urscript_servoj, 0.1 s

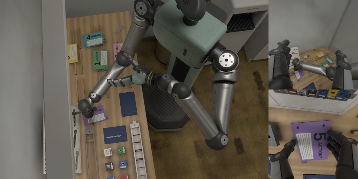R joints 29 -1 -2 54 9 -82 115, 618 -227 20, 0 -2 -100, -52 -85 1, 89, tips 0 -59 145, 23 47 146, 0 47 146, -23 47 146. L joints 74 36 -50 138 -50 -18 -160, 422 -107 622, 31 -92 -24, -94 -33 4, 126, tips 0 76 145, 23 -74 147, 0 -74 147, -23 -74 147. Torso joints 906. Base. Camera 744 288 1758, -24 -23 -94, -67 74 -1
servoj([0.5007, -0.0242, -0.0337, 0.9415, 0.1572, -1.4382, 2.0083]) # right
rq_move(76) # right
set_thumb([0.000, -0.059, 0.145]) # right
set_index([0.023, 0.047, 0.146]) # right
set_middle([0.000, 0.047, 0.146]) # right
set_ring([-0.023, 0.047, 0.146]) # right
servoj([1.2829, 0.6314, -0.8653, 2.4021, -0.8721, -0.3114, -2.7884]) # left
rq_move(0) # left
set_thumb([0.000, 0.076, 0.145]) # left
set_index([0.023, -0.074, 0.147]) # left
set_middle([0.000, -0.074, 0.147]) # left
set_ring([-0.023, -0.074, 0.147]) # left
set_torso([0.906])
set_base([0.000, 0.000, 0.0000])

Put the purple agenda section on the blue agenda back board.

servoj([0.4982, -0.0271, -0.0247, 0.9394, 0.1529, -1.4315, 2.0050]) # right
rq_move(110) # right
set_thumb([0.000, -0.049, 0.146]) # right
set_index([0.023, 0.049, 0.147]) # right
set_middle([0.000, 0.050, 0.147]) # right
set_ring([-0.023, 0.049, 0.147]) # right
servoj([1.2836, 0.6303, -0.8658, 2.3998, -0.8723, -0.3106, -2.7892]) # left
set_base([0.000, 0.000, 0.0002])
